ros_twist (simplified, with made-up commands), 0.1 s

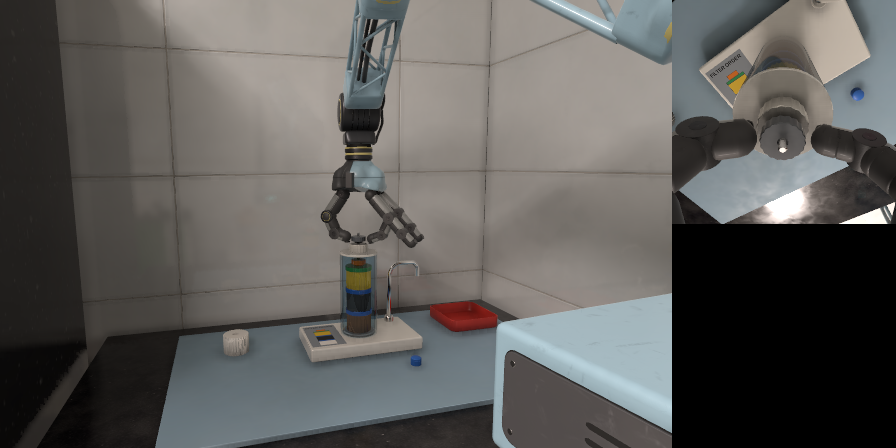R 843 26 248, 0 0 -100, -67 -74 0, 37, tips 0 -31 158, 30 125 157, 0 29 160, -30 122 159. Camera -33 414 415, 93 -35 -13, -36 -93 -1

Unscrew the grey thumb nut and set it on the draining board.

twist: {linear: {x: 0.003, y: -0.003, z: 0.004}, angular: {x: 0.06, y: -0.02, z: -1.81}}
gripper: {position: 0.036}
thumb: {thumb_x: 0.000, thumb_y: 0.000, thumb_z: 0.000}
index: {index_x: 0.000, index_y: 0.000, index_z: 0.000}
middle: {middle_x: 0.000, middle_y: 0.000, middle_z: 0.000}
ring: {ring_x: 0.000, ring_y: 0.000, ring_z: 0.000}
